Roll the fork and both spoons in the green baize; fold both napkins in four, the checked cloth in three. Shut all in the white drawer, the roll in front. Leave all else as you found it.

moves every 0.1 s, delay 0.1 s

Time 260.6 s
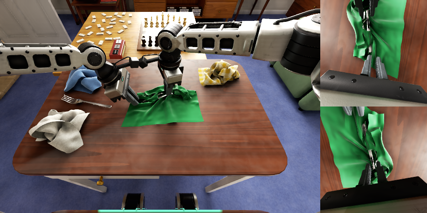C554 R507609344500600500471500596016e566536307 L477610332542591500500500400013e398537292 E500554

R501507500 L500510499
R500507500 L500509500
R500506500 L500508500
R500504500 L500507500
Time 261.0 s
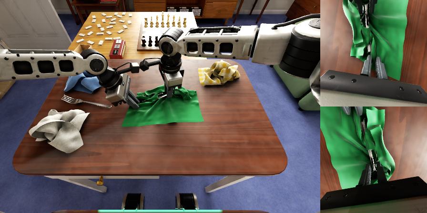C555 R507612344500600500472500596016e567538307 L477614332543591500500500400013e399539292 E500554

R500503500 L500506500
L500507500
hold
R500501501
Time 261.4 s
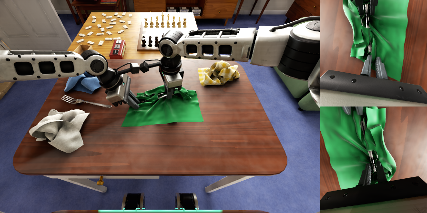C554 R507613344500600500472500596016e566539307 L477614332543590500500500400013e399540293 E500554

hold
hold
hold
hold
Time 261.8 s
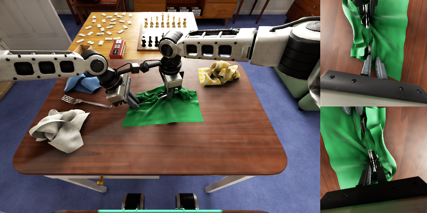C554 R507613344500600500472500596016e566539307 L477614332543590500500500400013e399540293 E500554

R500500500500500499492
R500500500500500499492
R500501500500500500495
R500502501499500500495
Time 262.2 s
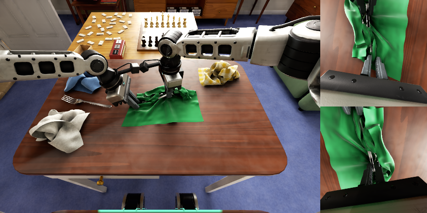C554 R507612344500600501472500596009e566539307 L477614333543590500500500400013e399540293 E500554

R500502500499500500491
hold
hold
R500502501
hold
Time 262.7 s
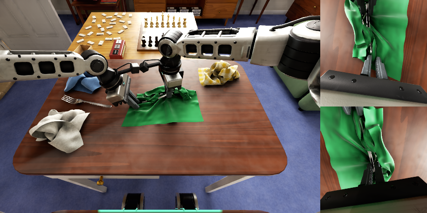C554 R507612344500600500472500596009e566539307 L477614333543590500500500400013e399540293 E500554

hold
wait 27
R501502501
R502501501
R504500501500501500500
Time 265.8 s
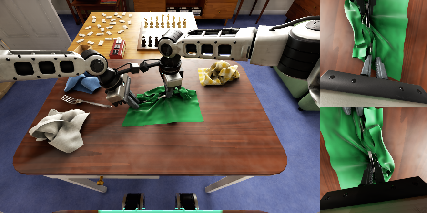C554 R507612344500600500472500596008e566539307 L477614333543590500500500400013e399540293 E500554

R505499501
R505498502500501500500
R505497502500501500500
R505497502500501500500
